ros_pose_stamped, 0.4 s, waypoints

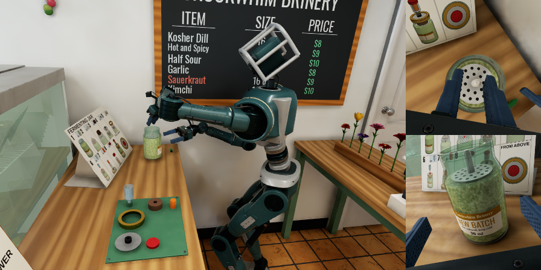R 539 32 907, 61 77 -15, 78 -62 0, 110. L 598 114 1008, 55 -9 -83, -17 -99 0, 26. Base. Camera -183 1214 1454, 37 -86 -36, -91 -42 5
right_pose: {position: {x: 0.5393, y: 0.0319, z: 0.9075}, orientation: {x: -0.684, y: -0.329, z: -0.585, w: 0.284}}
right_gripper: {position: 0.1100}
left_pose: {position: {x: 0.5980, y: 0.1145, z: 1.0077}, orientation: {x: 0.953, y: -0.082, z: 0.289, w: 0.024}}
left_gripper: {position: 0.0259}
base: {forward: 0.0000, left: 0.0000, turn_left: 0.000}

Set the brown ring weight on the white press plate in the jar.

right_pose: {position: {x: 0.5391, y: 0.0320, z: 0.9076}, orientation: {x: -0.684, y: -0.329, z: -0.586, w: 0.283}}
left_pose: {position: {x: 0.5198, y: 0.2588, z: 0.9956}, orientation: {x: 0.955, y: 0.070, z: 0.288, w: -0.022}}
left_gripper: {position: 0.0684}
base: {forward: -0.0001, left: 0.0001, turn_left: 0.000}
